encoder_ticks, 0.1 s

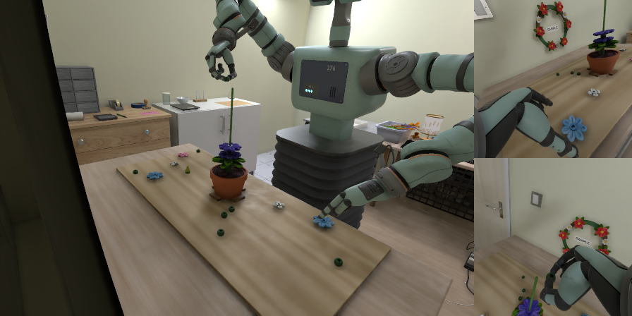R joints 137 51 -120 107 -92 25 -96, 511 11 1143, -7 49 -87, 99 14 0, 5, tips 15 25 91, 15 50 92, 6 37 55. L joints 39 97 -68 119 103 -9 21, 399 309 884, -7 -50 -87, -99 14 0, 53, tips 13 5 105, 13 -84 105, 5 -37 62. Torso joints 260. Camera 901 557 1207, -58 -72 -37, -79 61 5
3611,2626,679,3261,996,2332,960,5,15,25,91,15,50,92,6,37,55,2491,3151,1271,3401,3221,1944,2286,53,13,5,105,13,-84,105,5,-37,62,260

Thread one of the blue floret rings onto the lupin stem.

3611,2626,679,3260,996,2332,960,0,15,29,89,16,45,90,6,37,55,2491,3150,1270,3400,3218,1945,2288,52,13,3,105,13,-83,105,5,-37,62,260
